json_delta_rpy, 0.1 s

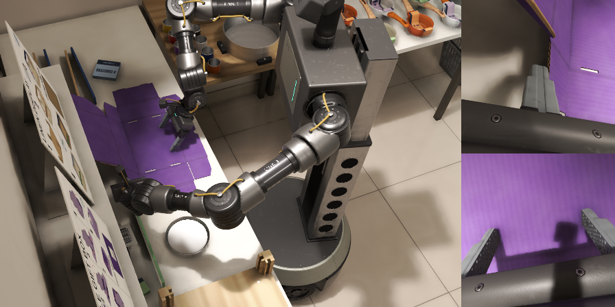R 513 -60 18, 46 12 -88, 26 -97 0, 104. L 667 148 55, 17 -77 -61, -98 -22 1, 0. Base. Camera 580 1294 1675, -13 -60 -79, -99 14 6

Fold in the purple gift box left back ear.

{}
